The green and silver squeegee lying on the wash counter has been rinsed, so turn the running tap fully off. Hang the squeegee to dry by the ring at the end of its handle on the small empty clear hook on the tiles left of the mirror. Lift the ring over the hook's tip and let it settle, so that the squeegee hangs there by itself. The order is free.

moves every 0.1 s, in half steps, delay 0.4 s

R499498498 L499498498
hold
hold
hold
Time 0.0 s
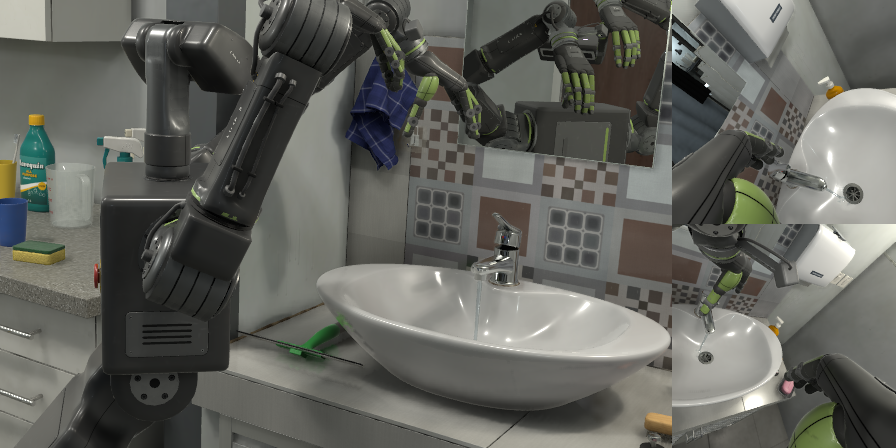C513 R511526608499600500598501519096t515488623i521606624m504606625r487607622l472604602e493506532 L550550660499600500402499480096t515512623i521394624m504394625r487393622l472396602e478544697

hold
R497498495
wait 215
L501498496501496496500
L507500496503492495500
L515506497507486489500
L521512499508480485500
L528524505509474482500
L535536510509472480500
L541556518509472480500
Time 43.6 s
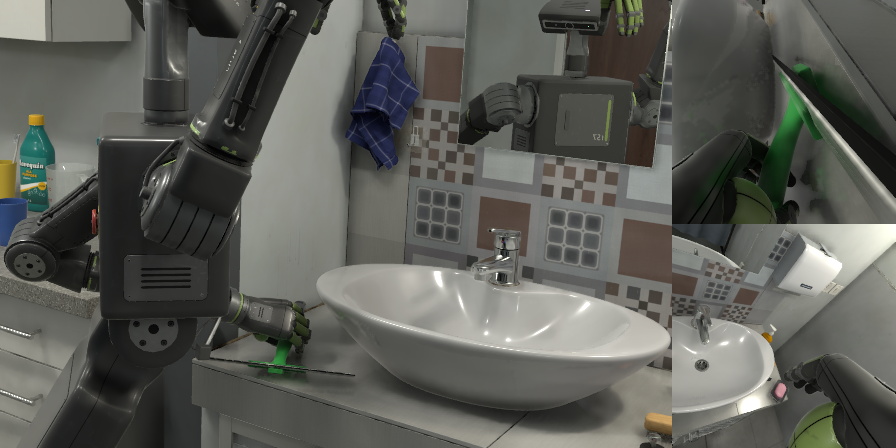C513 R510507608499600500598501519096t515488623i521606624m504606625r487607622l472604602e493487532 L488659688536565567408515535023t515471623i522432625m504435624r488436620l471432610e378607655

L502496499500500502500t500494500r500499500
L502494499497498505500
L502494499492496508500
L500490498483492512500
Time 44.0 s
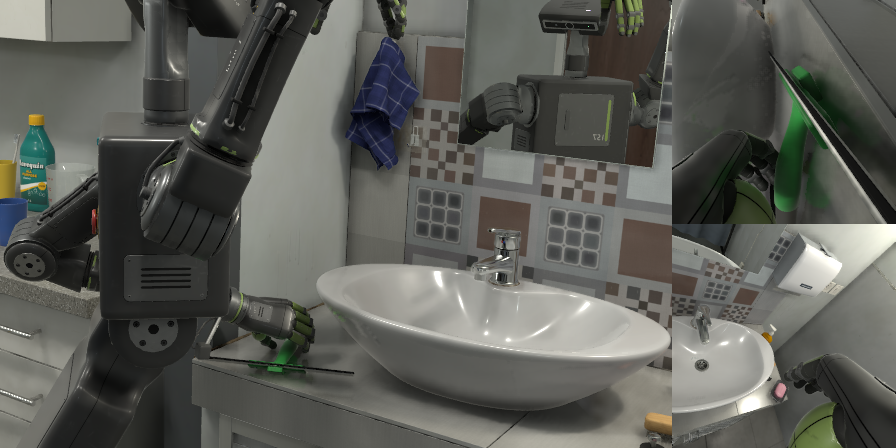C513 R510507608499600500598501519096t515488623i521606624m504606625r487607622l472604602e493487532 L488659687536565567408515535051t515490624i521423625m504423625r487423622l472420609e378607655

L501488496477488519500
L501486496474486523500
L503486497474486523500
L503488497474486523500
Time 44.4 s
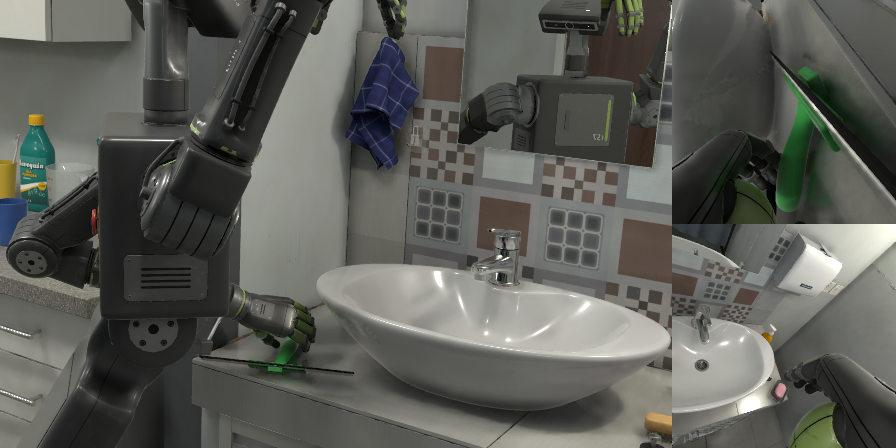C513 R510507608499600500598501519096t515488623i521606624m504606625r487607622l472604602e493487532 L488658687533569565407513533046t515484624i521423625m504423625r487422622l472420609e378606659

L501488496474488521500
L500490498480490516500
L500492498487494511500
hold
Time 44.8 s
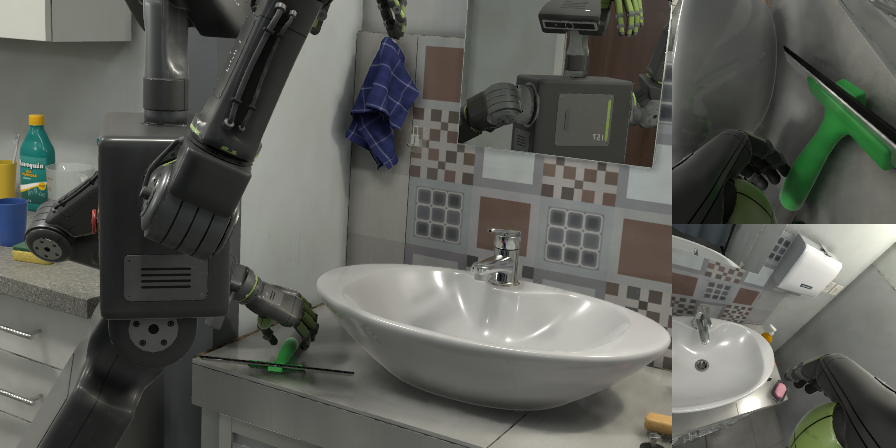C513 R510507608499600500598501519096t515488623i521606624m504606625r487607622l472604602e493487532 L487657687515584553403503523046t515484624i521423625m504423625r487422622l472420609e383603674

hold
hold
L503504497t500495500i500505500m500505500r500505500l500506500
L505510497500504498500
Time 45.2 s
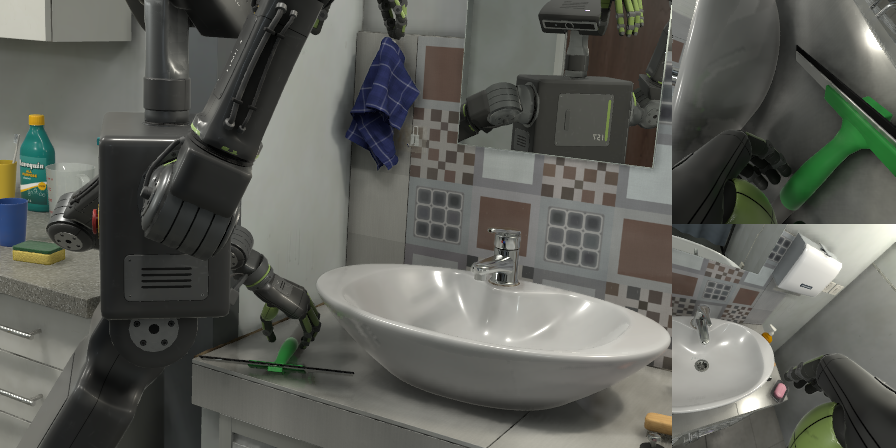C513 R510507608499600500598501519096t515488623i521606624m504606625r487607622l472604602e493487532 L486655686501592540401494516046t515484624i521423625m504423625r487422622l472420609e389601684

L506514499i500505500m500505500r500506500l500506500
L506514499500504498500t500496500i500505500m500505500r500506500l500506500
Lt500496500i500505500m500505500r500506500l500506500
Lt500496500i500505500m500505500r500506500l500505500
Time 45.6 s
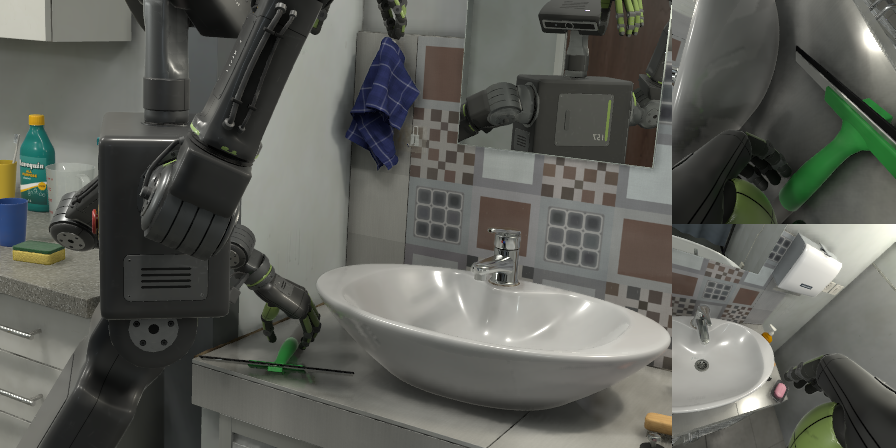C513 R510507608499600500598501519096t515488623i521606624m504606625r487607622l472604602e493487532 L487656686501592540401494516042t515482624i521425625m504425625r487424622l472423609e389601684

L500498498t500496500i500505500m500505500r500506500l500505500
L500500498t500496500i500505500m500505500r500506500l500505500
Lt500496500i500505500m500505500r500506500l500505500
Lt500501500i500505500m500500499r500506500l500505500
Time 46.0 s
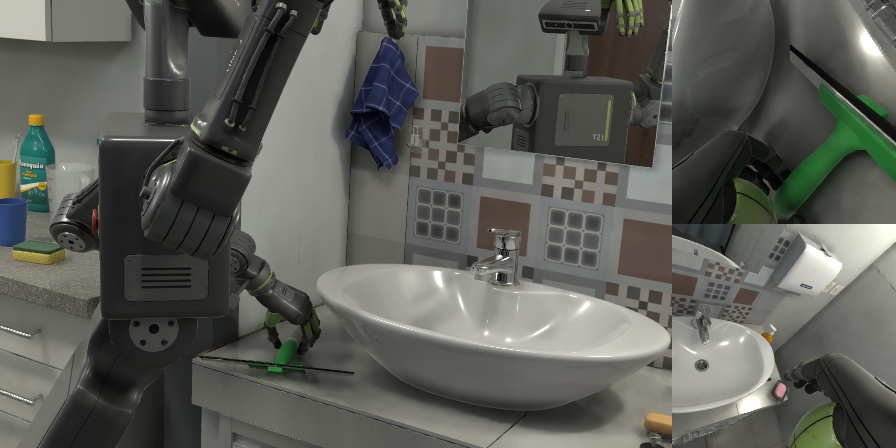C513 R510507608499600500598501519096t515488623i521606624m504606625r487607622l472604602e493487532 L488658686503592540402495518030t515477624i521432625m504432625r487432622l472430609e390602684

Lt500495499i500502499m500502499l500504500
Lt501483495i499507497m500504498
L499492498t502472491i499511496m500507498
L498484493t503471490i499514495m500508497r500502499
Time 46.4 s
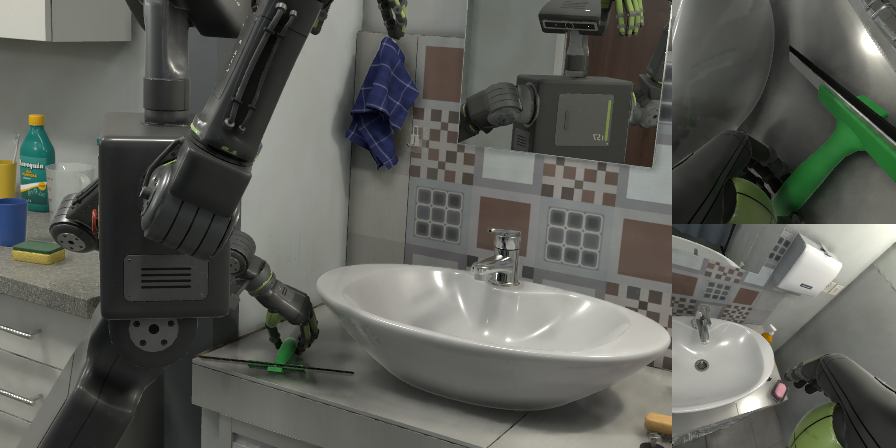C513 R510507608499600500598501519096t515488623i521606624m504606625r487607622l472604602e493487532 L488659686503592540402495518024t515475625i521437626m504436626r487439622l472436609e390602684

L498478491i500515495m500509497r501503498
L498480493t502474491i500516494r501504498l500501500
L499486496m501510496r501504498
Lr500503499
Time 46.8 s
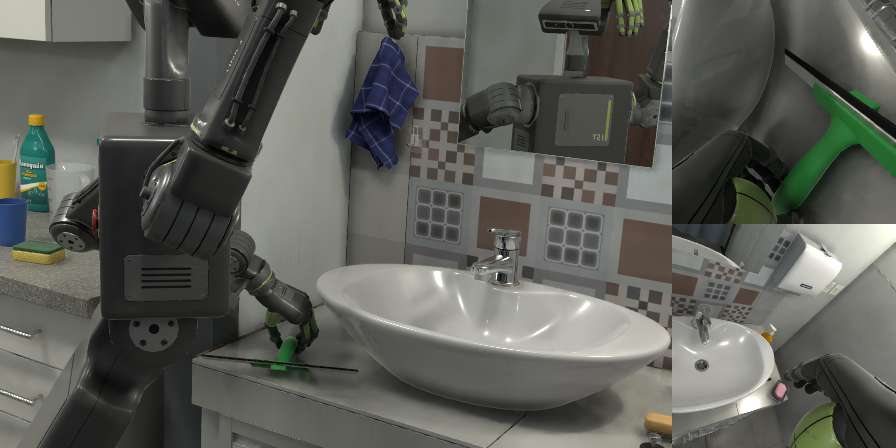C513 R510507608499600500598501519096t515488623i521606624m504606625r487607622l472604602e493487532 L488658686503592540402495518021t516472624i521437625m504435625r487441622l472440609e390601684

hold
hold
L499498494501502496500
L498500489502502490500
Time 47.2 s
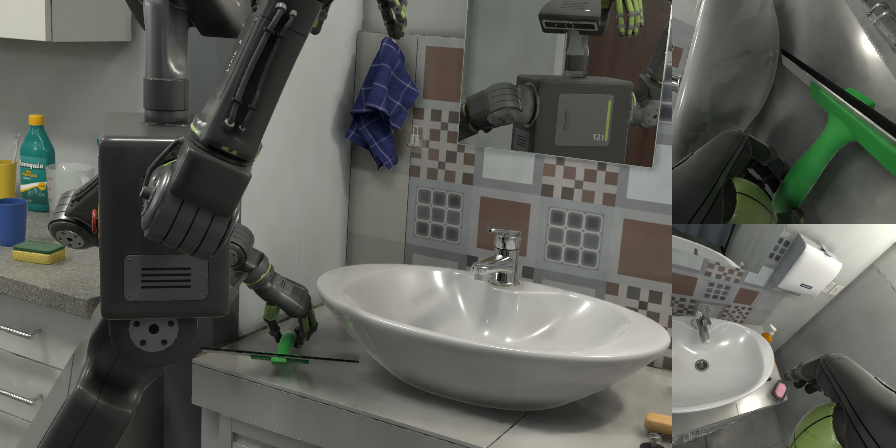C513 R510507608499600500598501519096t515488623i521606624m504606625r487607622l472604602e493487532 L487655685503592540402495518020t516472624i522437625m504436625r488443621l472440609e389600684

L498500481505502481500
L498498473507504473500
L495494470508504469500
L493490469508504465500t500473490r500502500
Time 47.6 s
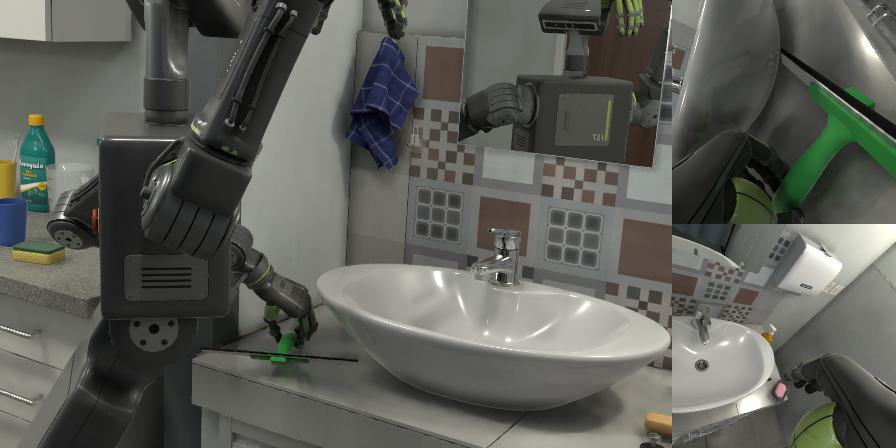C513 R511507608499600500598501519096t515488623i521606624m504606625r487607622l472604602e493487532 L487655684505592540402497519020t516472624i522437625m504436625r488443621l472440609e388600684

L494484472509504463500
L494478474507502463500
L495470478505502464500
L496466483504502466500r500501500
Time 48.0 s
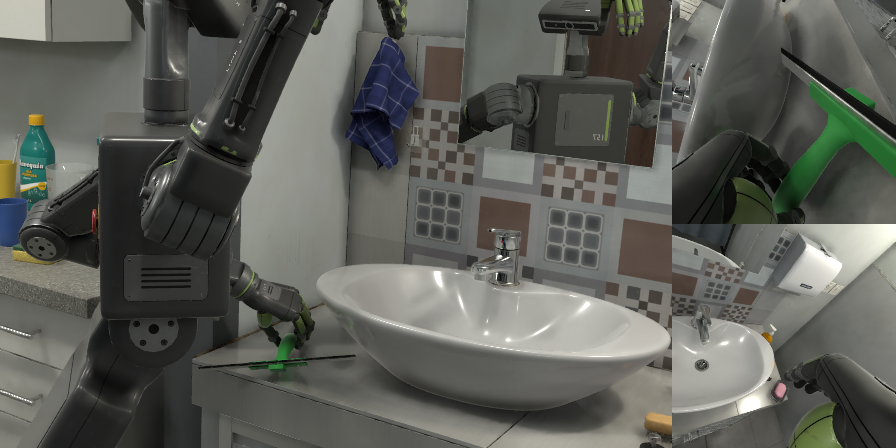C513 R510507608499600500598501519096t515488623i521606624m504606625r487607622l472604602e493487532 L487654679525586544404517521020t516472624i522437625m504436625r487443621l472440609e380602670

L498476491503500478500
hold
hold
hold
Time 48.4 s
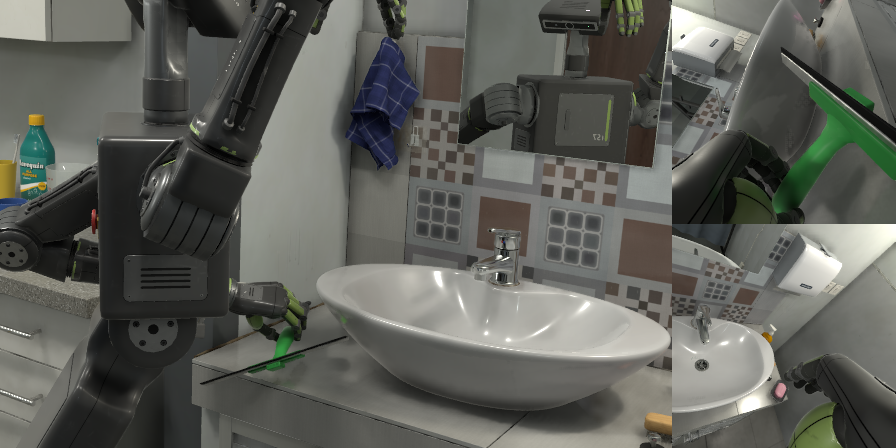C513 R510507608499600500598501519096t515488623i521606624m504606625r487607622l472604602e493487532 L487648674548574548412541524020t516472624i522437625m504436625r487443622l472441609e372601649

hold
L503498497
hold
L503498497
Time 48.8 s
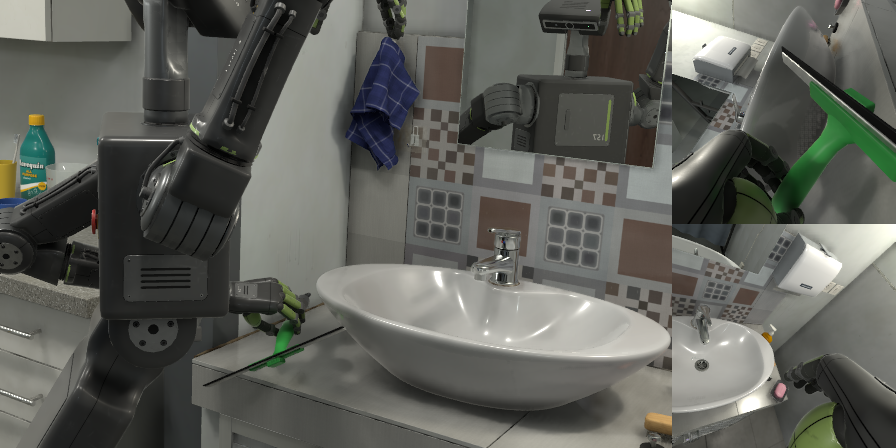C513 R510507608499600500598501519096t515488623i521606624m504606625r487607622l472604602e493487532 L487646674552570549415546525020t516472624i522437625m504436625r487443622l472441609e371601642

hold
hold
L502498499
L502496499t500475491i498515495m500510496r501501499
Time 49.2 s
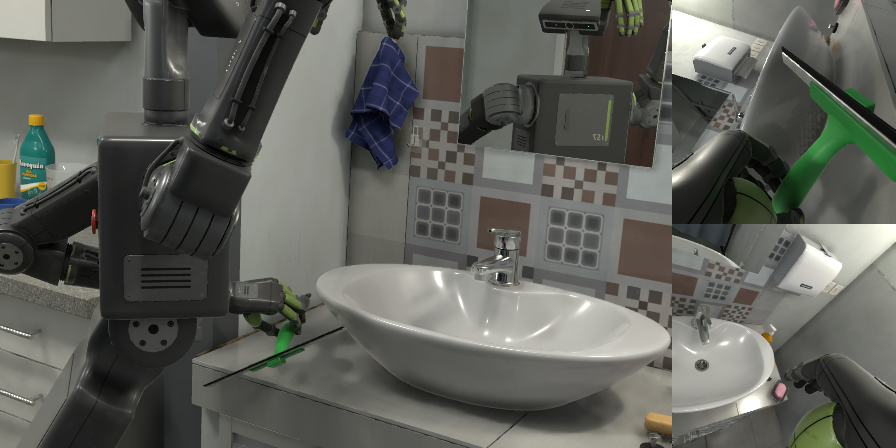C513 R510507608499600500598501519096t515488623i521606624m504606625r487607622l472604602e493487532 L487646674552570549415546525020t516472624i522437625m504436625r487443622l472441609e371601643

L501488502501500496500t500476492i498514495
L500476508502498490500t500477492
L501456515503496480500t500478493i500514496r500502499
L504436519503494472500i500513496m501509496
L511424523500496467500
L517418523496496464500
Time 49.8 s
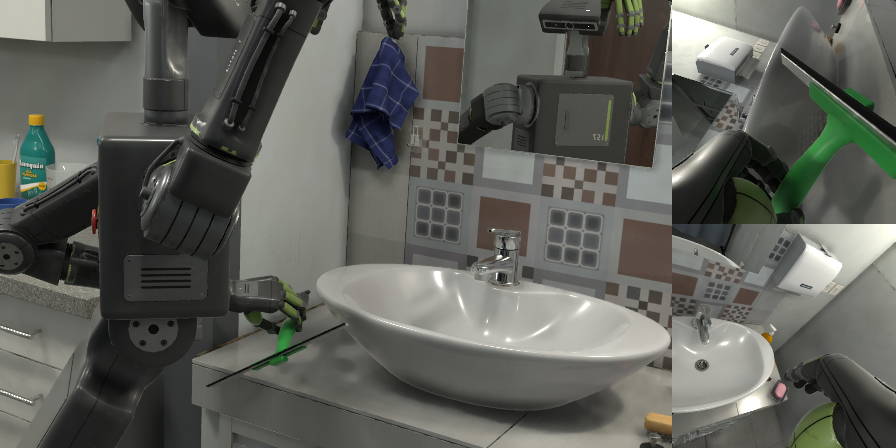C513 R510507608499600500598501519096t515488623i521606624m504606625r487607622l472604602e493487532 L487645674554569549416548525021t515472624i520437625m504436625r488443621l472441609e371601642

L524420520492498463500
L531422518490500465500
L539424518486502466500
L545426519483502467500
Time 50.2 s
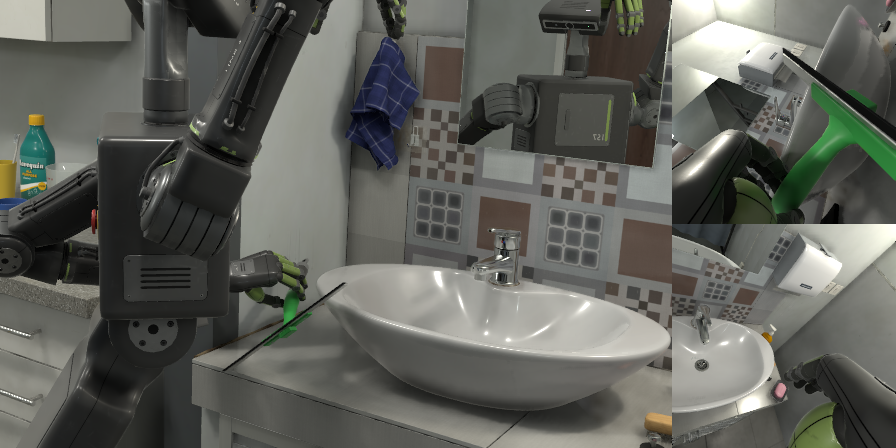C513 R510507608499600500598501519096t515488623i521606624m504606625r487607622l472604602e493487532 L489630679566555551428565522021t515472624i521437625m505436625r487443621l472441609e371601637

L553426521481504469500t499478493
L558424522480504471500
L564424524481502475500
L569422529486498480500
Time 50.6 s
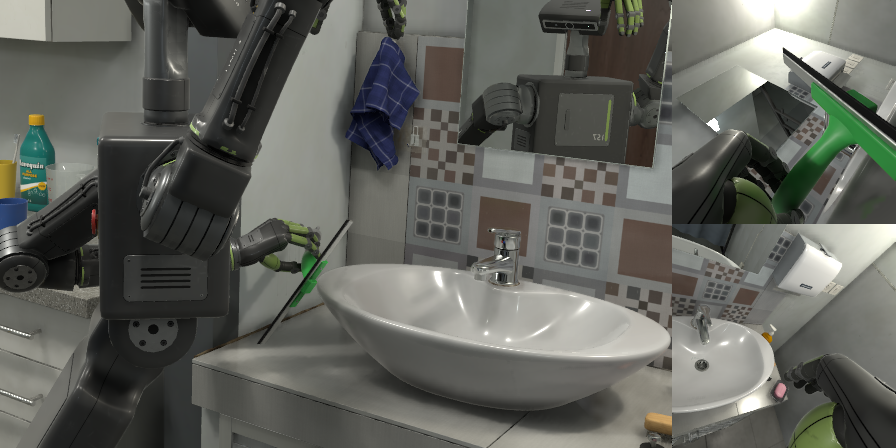C513 R510507608499600500598501519096t515488623i521606624m504606625r487607622l472604602e493487532 L497613684579541547448584515021t515472624i521437625m505436625r487443621l472441609e375607639

L570422535494492490500
L566426541502484499500
L556436540511478507500
L544448539517476514500
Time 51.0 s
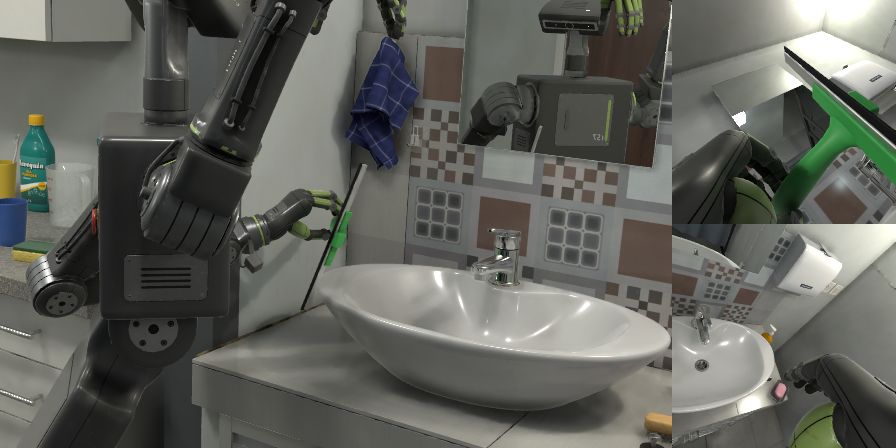C513 R510507608499600500598501519096t515488623i521606624m504606625r487607622l472604602e493487532 L510596689587530540466594503021t515473624i521438625m505436625r487443621l472441609e389621647

L532458537520474519500
L523466534522474520500
L517470531524474518500
L514478528524474518500
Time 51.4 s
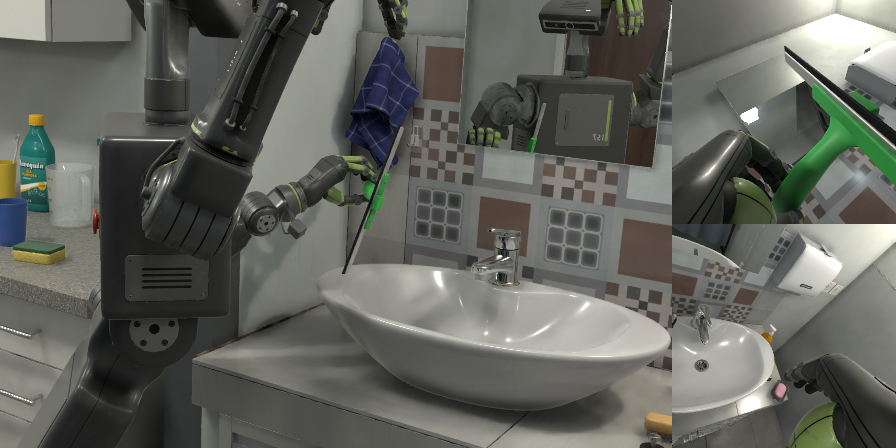C513 R511507608499600500598501519096t515488623i521606624m504606625r487607622l472604602e493487532 L523582699581529551465594502021t515473624i521438625m505436625r487443621l472441609e413633658

L512482526525476516500
L513486524525476516500t501478493i500512496r500501500
L513490524525476514500
L513494522528478513500
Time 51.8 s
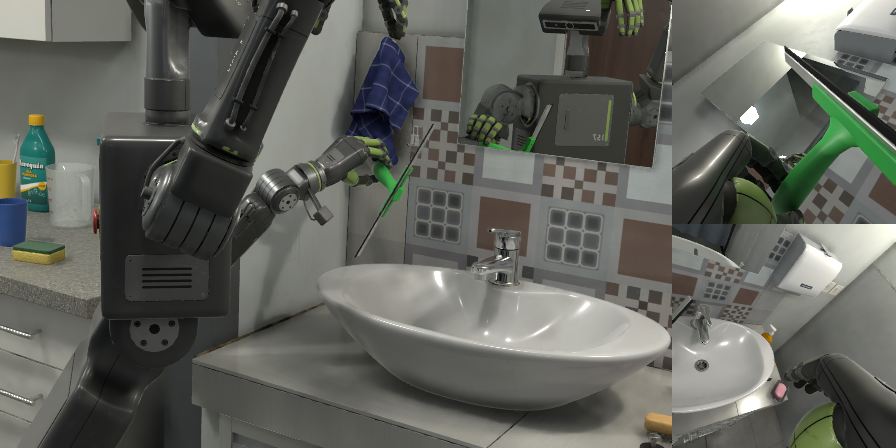C513 R511507608499600500598501519096t515488623i521606624m504606625r487607622l472604602e493487532 L528575708565529570451587510021t515473624i521438625m505436625r487443621l472441609e429633668

L512498519530480511500
L512500519530482511500
L512502519530482511500
L512504519532484512500
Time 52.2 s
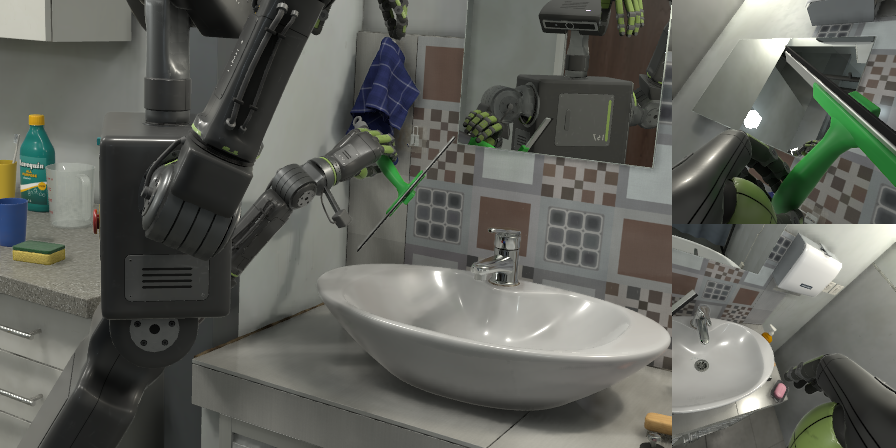C513 R511507608499600500598501519096t515488623i521606624m504606625r487607622l472604602e493487532 L531573714548521585439578515021t515473624i522438625m505436625r487442621l472441609e438633671

L511504521533486510500e503502497
L511500523535488510500e503500497
L508498525535490510500e503500497
L504498526535492510500e504500499
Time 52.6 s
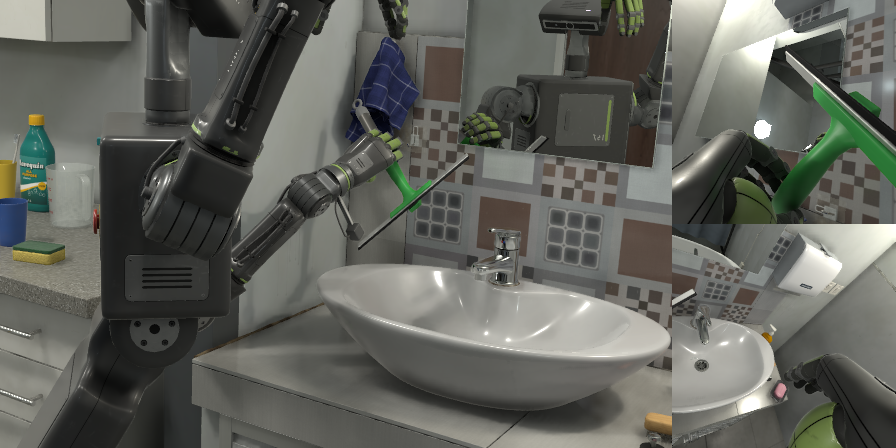C513 R511507608499600500598501519096t515488623i521606624m504606625r487607622l472604602e493487532 L533573720534504594429567523021t515473624i522438625m505436625r487442621l472441609e441633669

L504496528534494512500
L503496532534494512500
L502496533536494513500
L501500531532496514500
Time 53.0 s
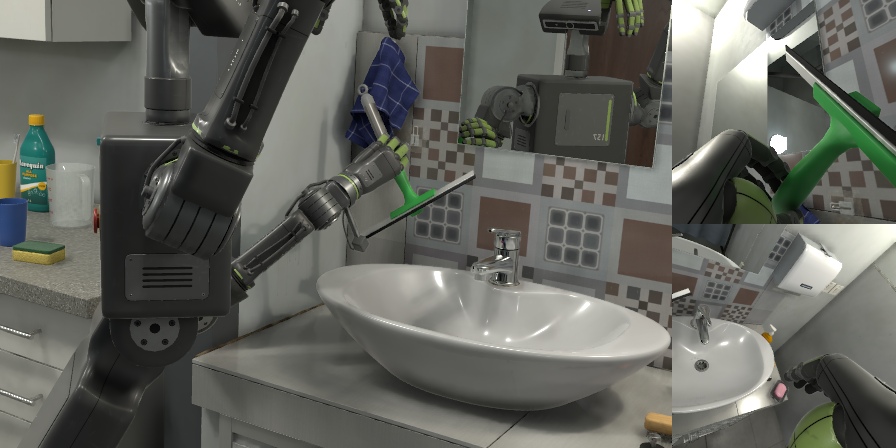C513 R511507608499600500598501519096t515488623i521606624m504606625r487607622l472604602e493487532 L535573725526482595422554532021t515473624i522438625m505436625r487442621l472441609e442633668

L500500518518498509500
L499498504
hold
hold
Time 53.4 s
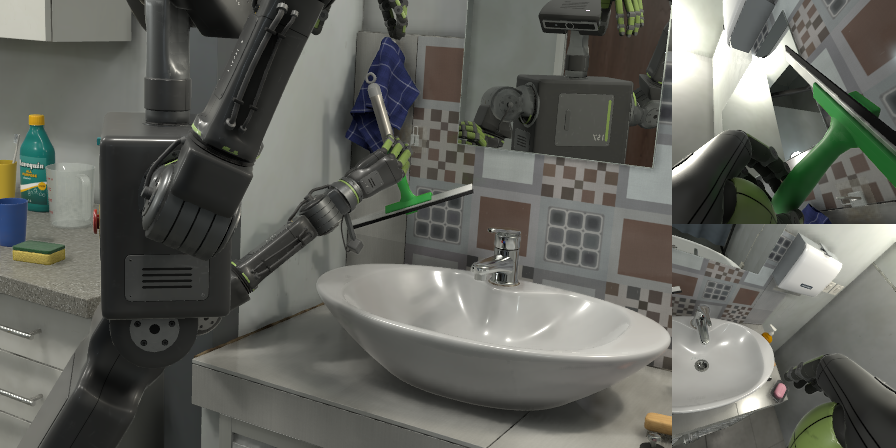C513 R511507608499600500598501519096t515488623i521606624m504606625r487607622l472604602e493487532 L536572733525460588416536540021t515473624i522438625m505436625r487442621l472441609e444634668

hold
hold
L497496497
L495494497
